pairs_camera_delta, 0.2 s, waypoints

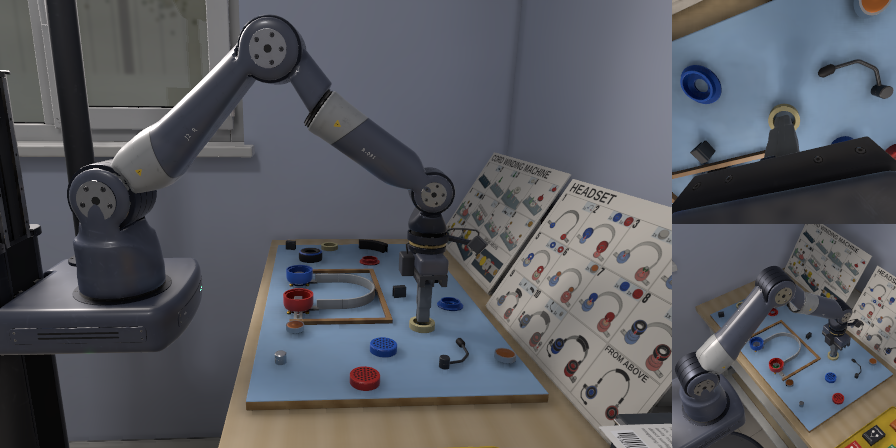R 155 160 856, -1 97 25, 5 25 -97, 0. Base. Camera 409, 1 -97 -25

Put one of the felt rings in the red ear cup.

position x=+0 y=+5 z=+2 rotation rx=-0.2 ry=+0.0 rz=-0.3 | base forward=+0 left=+1 turn_left=+0.0
